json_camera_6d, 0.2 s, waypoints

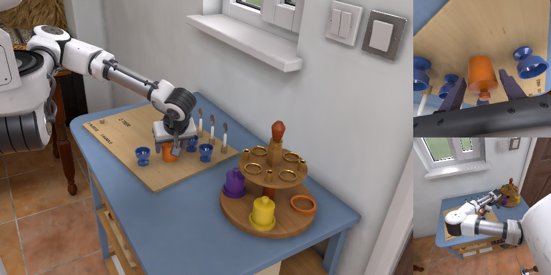R -109 29 1100, -19 49 85, -95 14 -30, 63. Base. Camera 644, 3 -86 -51
{"arm": {"position": [-0.109, 0.029, 1.100], "rotation": [0.262, 0.859, -0.440, -0.945, 0.137, -0.296], "gripper": 0.063}, "base": [0.000, 0.000, 0.000]}

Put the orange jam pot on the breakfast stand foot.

{"arm": {"position": [-0.109, 0.029, 1.100], "rotation": [0.263, 0.859, -0.439, -0.945, 0.138, -0.296], "gripper": 0.038}, "base": [0.000, 0.000, 0.000]}
